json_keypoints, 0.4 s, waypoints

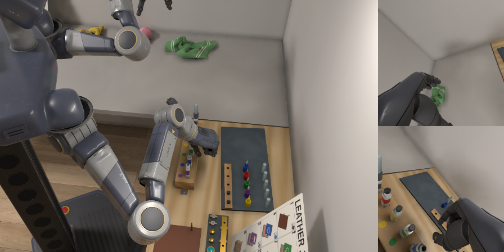R 456 -221 114, 0 0 -100, 99 -16 -1, 8, tips 15 30 125, 15 63 125, 7 43 74, -10 40 66, -21 39 59. L 477 262 382, 0 0 -100, -100 0 0, 96, tips 15 12 123, 21 -106 124, 4 -106 125, -13 -107 122, -28 -104 102. Base. Camera 97 -908 1041, 28 63 -72, 91 -40 0
{"right": {"points": [457.1, -222.0, 233.6, 442.7, -219.2, 113.7, 470.2, -223.6, 113.5], "thumb": [14.9, 30.3, 124.6], "index": [15.4, 63.1, 125.5], "middle": [6.7, 43.2, 73.9], "ring": [-9.7, 40.0, 66.0], "little": [-21.1, 39.4, 59.1]}, "left": {"points": [477.5, 262.4, 501.7, 419.5, 262.4, 381.7, 535.5, 262.4, 381.6], "thumb": [15.1, 12.0, 123.1], "index": [21.1, -105.7, 124.2], "middle": [4.0, -106.2, 125.3], "ring": [-12.5, -106.9, 121.5], "little": [-28.1, -104.4, 102.2]}, "base": [0.0, 0.0, 0.000]}

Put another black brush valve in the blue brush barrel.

{"right": {"points": [494.1, -343.2, 186.8, 482.1, -335.9, 66.9, 505.9, -348.3, 66.7], "thumb": [14.9, 31.2, 124.8], "index": [15.3, 62.5, 125.7], "middle": [5.7, 43.0, 74.2], "ring": [-9.8, 39.8, 66.6], "little": [-20.8, 39.5, 59.5]}, "left": {"points": [477.6, 262.1, 501.6, 419.5, 262.2, 381.7, 535.5, 262.1, 381.5]}}
